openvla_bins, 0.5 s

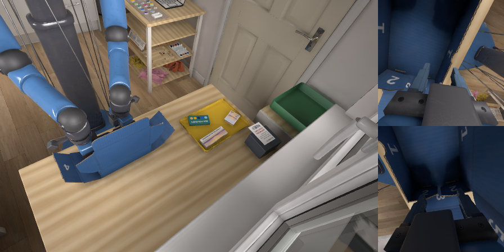R -381 116 797, -13 61 78, 60 68 -43, 73. L -299 13 908, -24 55 80, -70 -67 25, 52. Base. Camera 834, 14 -59 -79

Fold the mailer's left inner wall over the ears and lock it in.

128 128 128 128 128 127 198 155 96 100 134 69 83 141 128 128 128
